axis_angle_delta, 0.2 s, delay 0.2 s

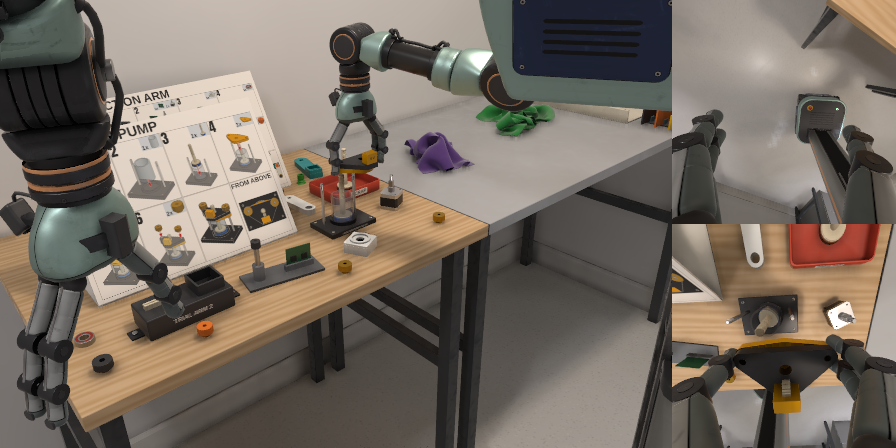R 511 -419 145, 0 0 -100, -43 -90 0, 93, tips 0 -58 146, 12 54 147, -12 52 147. L 376 356 265, 0 0 -100, 0 -100 0, 126, tips 0 75 145, 12 -74 147, -12 -74 147. Base. Camera 4 639 586, 42 -79 -45, -89 -45 -5

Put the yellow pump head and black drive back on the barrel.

right position: 4.0 1.6 0.1; rotation: -0.78 -0.60 0.19 0.2; gripper: 7.8; thumb: 0.0 1.4 0.1; index: 0.0 -1.2 0.0; middle: 0.0 -1.0 0.0
left position: 0.0 0.0 0.0
base: 0.0 0.0 0.0
